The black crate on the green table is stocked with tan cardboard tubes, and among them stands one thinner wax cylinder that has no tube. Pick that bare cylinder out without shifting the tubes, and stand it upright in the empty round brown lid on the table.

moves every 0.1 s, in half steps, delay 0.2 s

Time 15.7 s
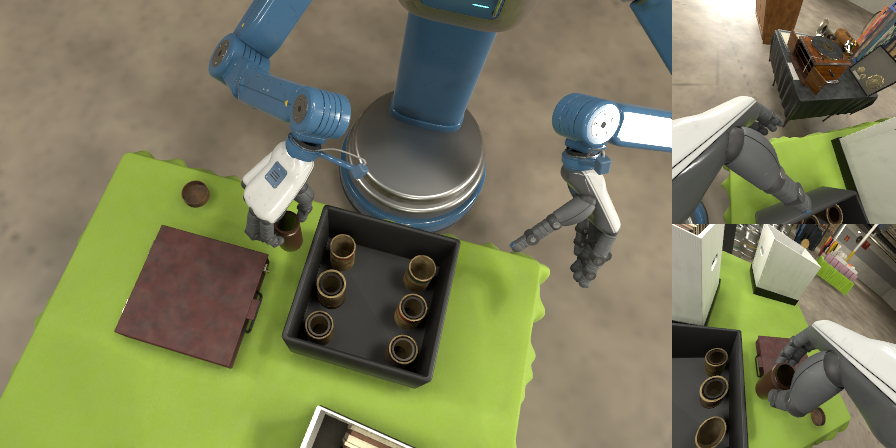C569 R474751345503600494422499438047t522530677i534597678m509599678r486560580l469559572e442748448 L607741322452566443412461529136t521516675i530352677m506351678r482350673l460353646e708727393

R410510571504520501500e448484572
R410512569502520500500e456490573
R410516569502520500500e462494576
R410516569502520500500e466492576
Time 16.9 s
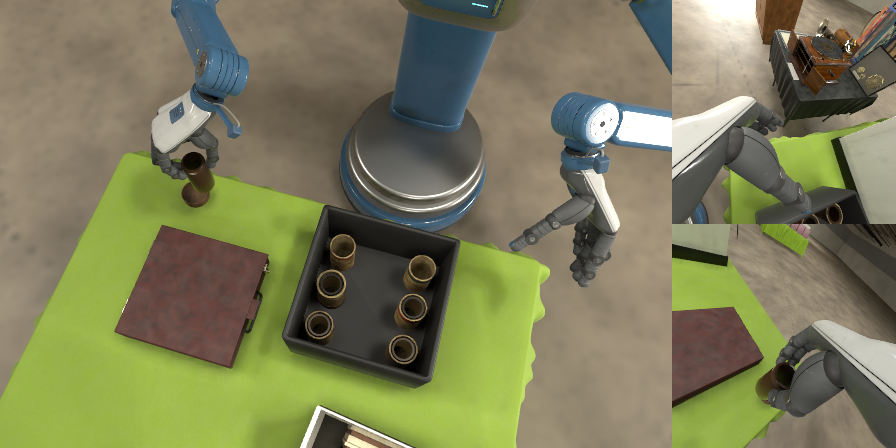C569 R418765387502600495404501473047t522530677i534597678m509599678r486560580l469559572e414739502 L606741323452566443412462529136t521516675i530352677m506351678r482350673l460353646e708727393

R459568535e498492546
R473564523
R484556514
R495546507
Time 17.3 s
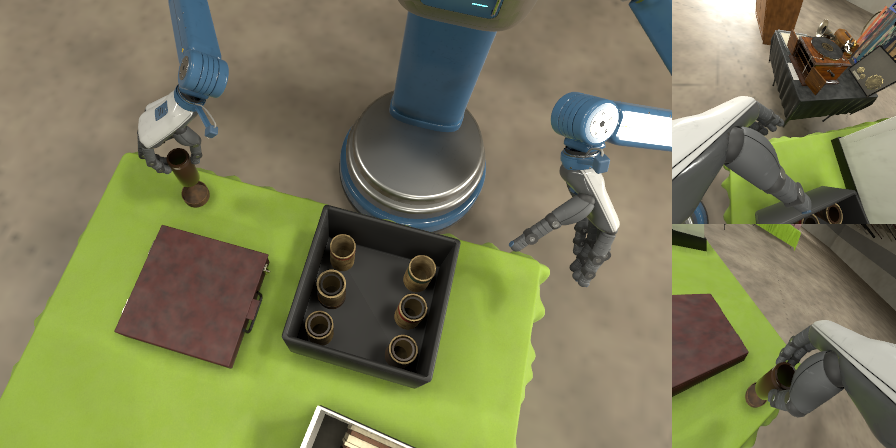C569 R406779397502600494402501478047t522530677i534597678m509599678r486560580l469559572e412735518 L606741323452566443412462529136t521516675i530352677m506351678r482350673l460353646e708727393

R499532504
hold
hold
hold
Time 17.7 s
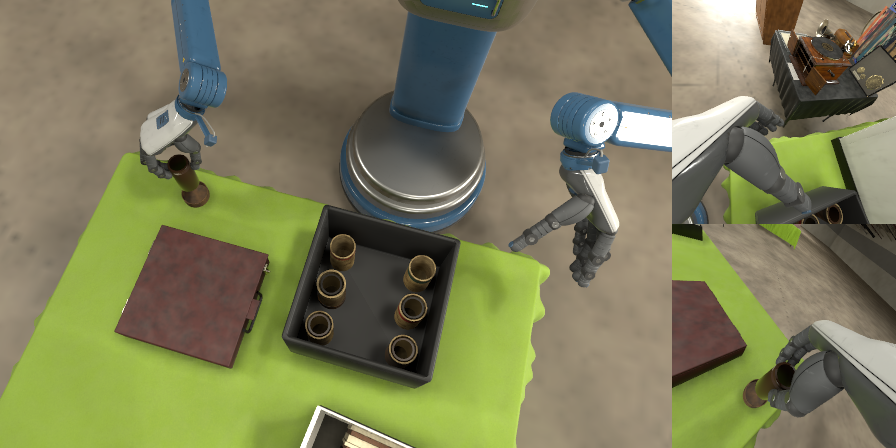C569 R403790399502600494402501478047t522530677i534597678m509599678r486560580l469559572e413736521 L606741323452567443412462529136t521516675i530352677m506351678r482350673l460353646e708727393

hold
hold
R506496501t502518496i498492498r500501499
R508496501
R506496501
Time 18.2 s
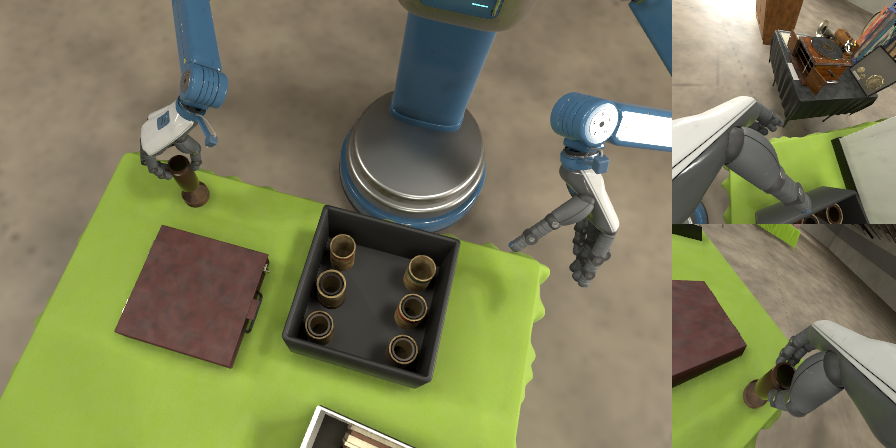C569 R403790399501600494402500479047t522530677i534597678m509599678r486560580l469559572e413737521 L606741323452567443412462529136t521516675i530352677m506351678r482350673l460353646e708727393

hold
hold
R500518500
R500538500
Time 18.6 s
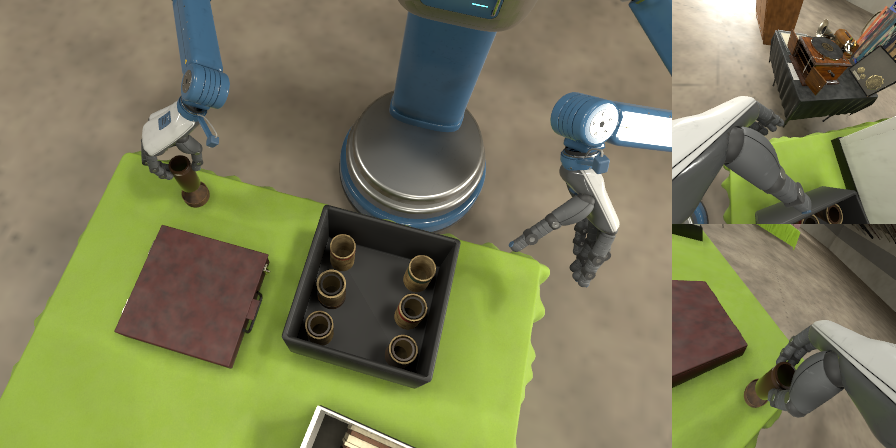C569 R404790398501600494402500479047t522531676i533598678m509599678r486561579l469559572e413737521 L606741323452567443412462529136t521516675i530352677m506351678r482350673l460353646e708727393

R502554500502500500500
R502554500
R502548500
R500538502e508514497
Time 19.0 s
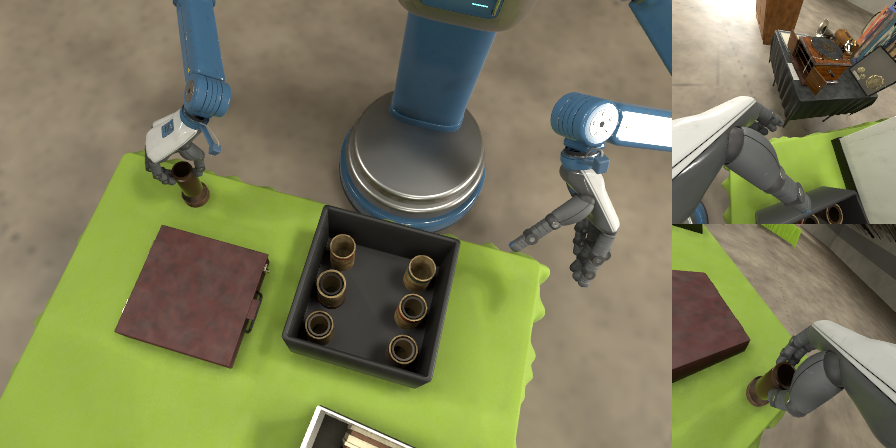C569 R403799398502600495402501478047t523531676i533598678m509599678r486561579l469559572e415740521 L606741323452567443412462529136t521516675i530352677m506351678r482350673l460353646e708727393

R502528502
R502518502
R502506502
hold
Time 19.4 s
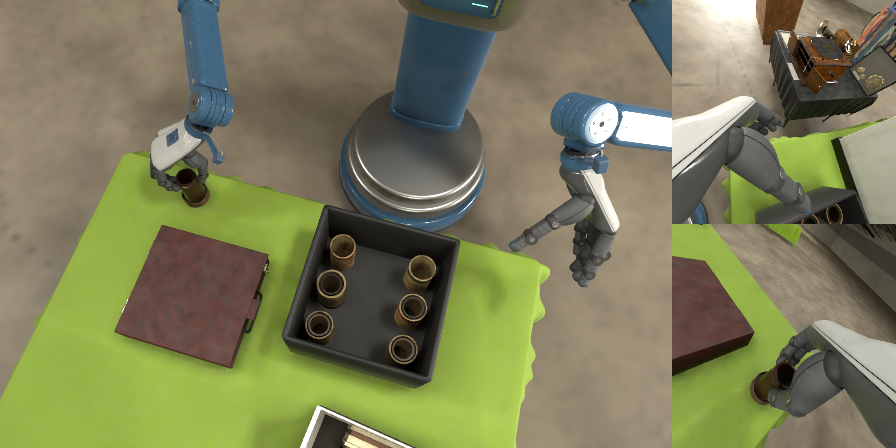C569 R403807398501600495402500479047t523531676i533598678m509599678r486561579l469559572e417743521 L606741323452567443412462529136t521516675i530352677m506351678r482350673l460353646e708727393

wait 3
Rt500513498i499493499m500494498
Rt500504500i500498500m500498500
Rt500499500i500501500m500501500
hold
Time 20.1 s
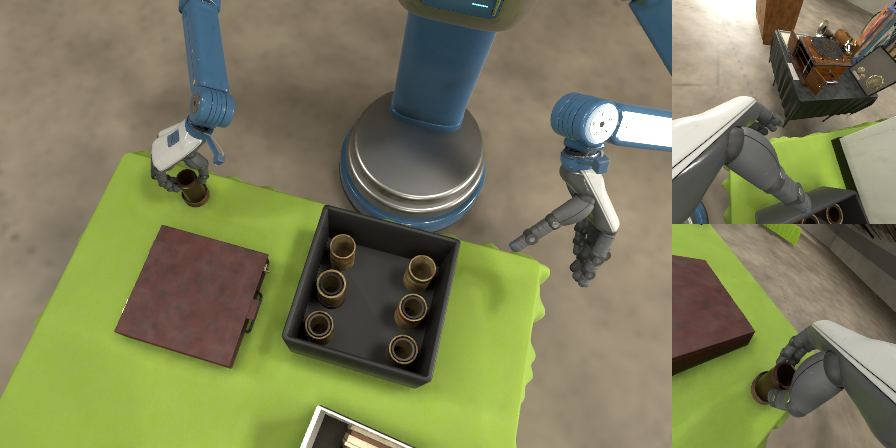C569 R403808398501600495402500479047t523531676i533598678m509599678r486561579l469559572e417744521 L606741323452567443412462529136t521516675i530352677m506351678r482350673l460353646e708727393

Ri500501500m500501500
Rt500500499i500501500m500501500
Rt500498500i500503500m500503500
R502494502t500493500i500510500m500508500r500498503l501498503
R502480502t499490500i500512500m500510500r500498505l500498505
R502462502t499489500i500512500m500511500r500496507l501497509
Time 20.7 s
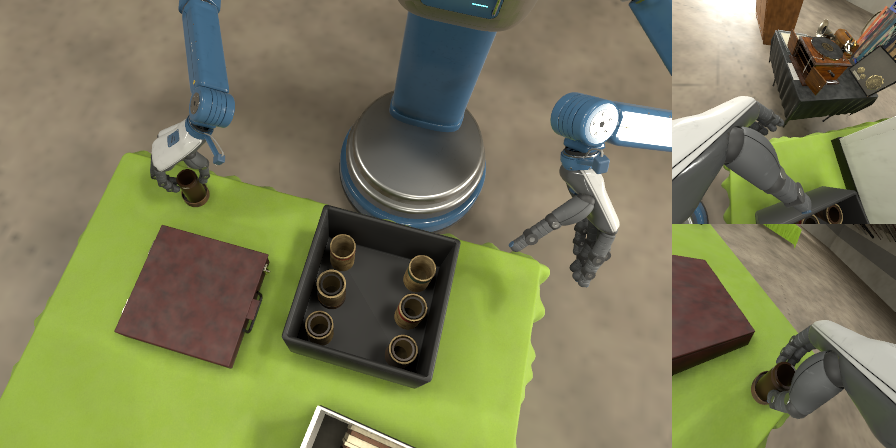C569 R403808398501600495402500479052t523528676i534600678m509602678r486561579l469559572e417744521 L606741323452567443412462529136t521516675i530352677m506351678r482350673l460353646e708727393

R502438500498500502500t499490500i500510500m500511500r500498508
R504420502496500503500t500491500i500510500m500510500r500499506l501499503
R507412507488500513500t500495500r500501505l501500502e483468510
R511412509481500520500r500500503l500500503e485466522
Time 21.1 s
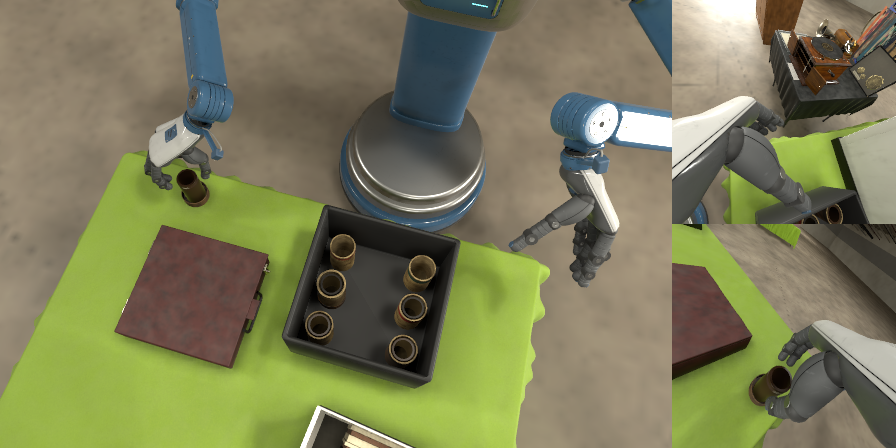C569 R403801398501600494402499479078t521516676i534615678m509615678r486557587l469556580e416741521 L606741323452567443412462529136t521516675i530352677m506351678r482350673l460353646e708727393

R513422512477500523500r500500503e489470527
R513428512475500525500l500500502e492476527
R513436512477500523500e495480524
R511440509481500520500r500500501e496482518
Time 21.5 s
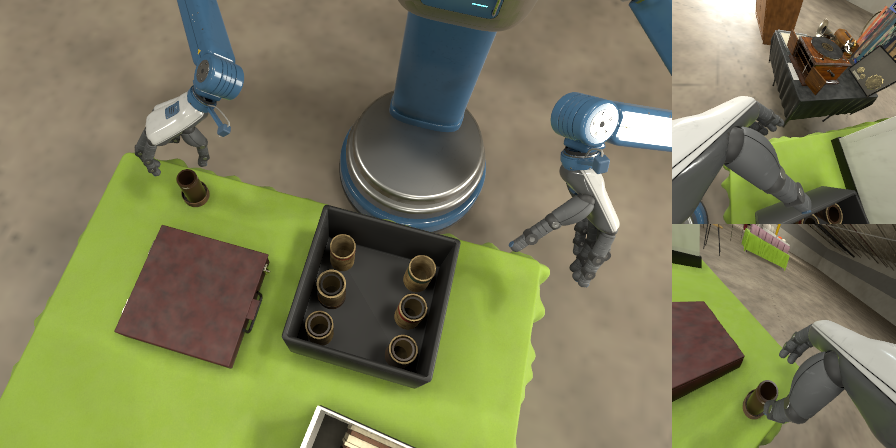C569 R404783399488598482403484480090t521511676i534622678m509621678r486557592l469556583e412733527 L606741323452566443412462529136t521516675i530352677m506351678r482350673l460353646e708727393

R511444509484500516500e496484512
R509450509488500513500e495488507
R505468507493500507500e498496502
Re501502496
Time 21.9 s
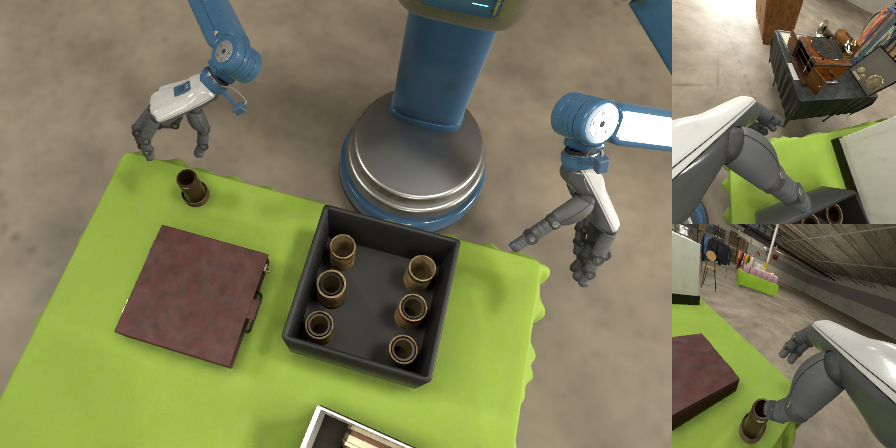C569 R405770400474591467407467483090t521511676i534622678m509621678r486557594l469556584e411728532 L606741323452567443412462529136t521516675i530352677m506351678r482350673l460353646e708727393

hold
hold
R502496502
R502496502
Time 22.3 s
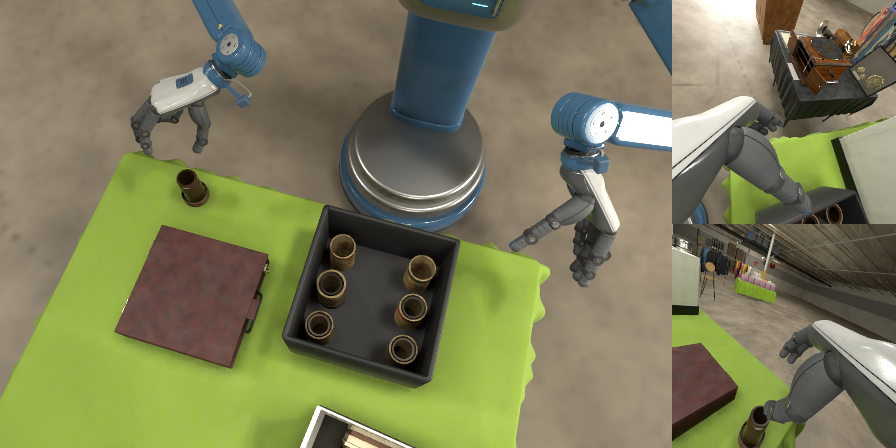C569 R405766400471589465408464484090t521511676i534622678m509621678r486557594l469556584e410726533 L606741323452567443412462529136t521516675i530352677m506351678r482350673l460353646e708727393

hold
hold
R499496504
hold
R502496502
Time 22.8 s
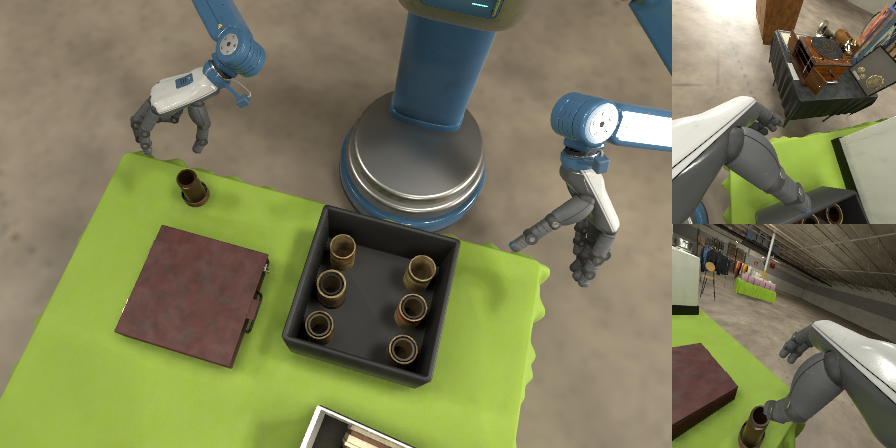C569 R405766400471589465408464484090t521511676i534622678m509621678r486557594l469556584e410726533 L606741323452567443412462529136t521516675i530352677m506351678r482350673l460353646e708727393

hold
hold
R502498502
hold
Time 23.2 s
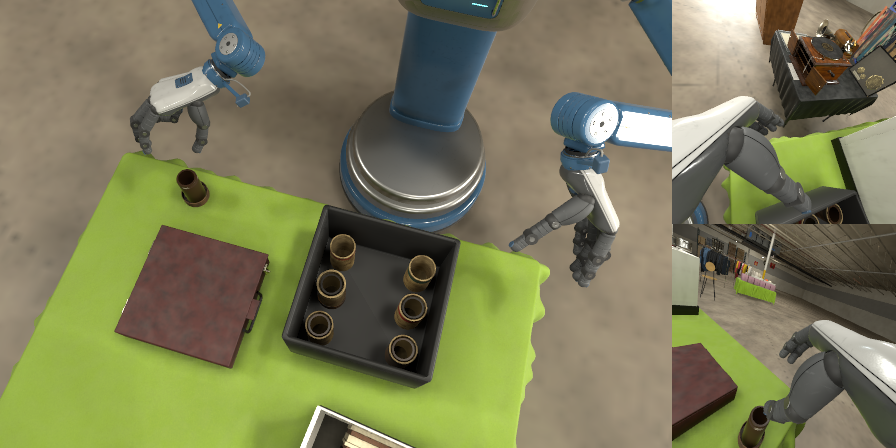C569 R405766400471589465408464484090t521511676i534622678m509621678r486557594l469556584e410726533 L606741323452567443412462529136t521516675i530352677m506351678r482350673l460353646e708727393

hold
hold
hold
hold
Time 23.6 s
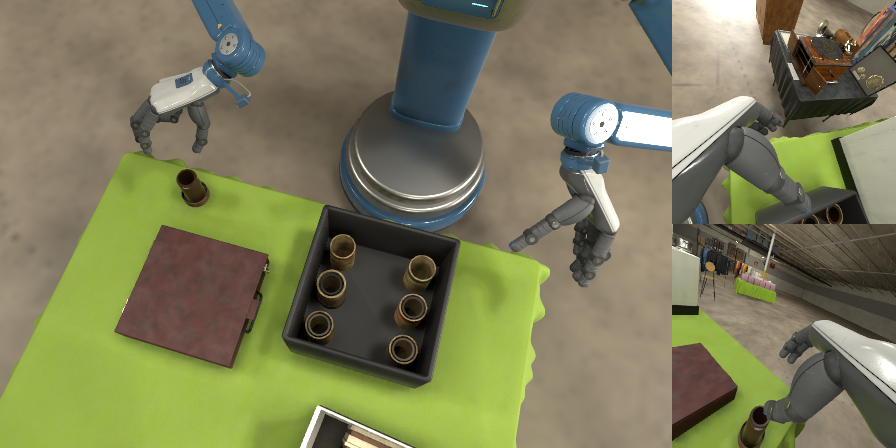C569 R405766400471589465408464484090t521511676i534622678m509621678r486557594l469556584e410726533 L606741323452567443412462529136t521516675i530352677m506351678r482350673l460353646e708727393

hold
hold
hold
hold
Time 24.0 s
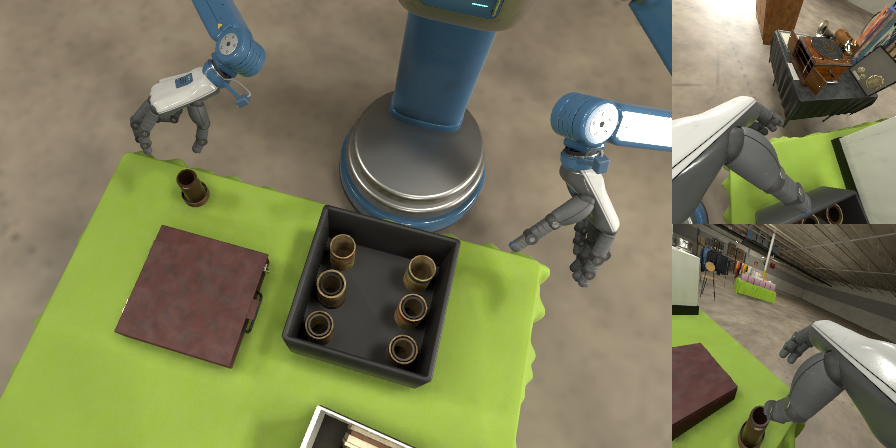C569 R405766400471589465408464484090t521511676i534622678m509621678r486557594l469556584e410726533 L606741323452567443412462529136t521516675i530352677m506351678r482350673l460353646e708727393

done
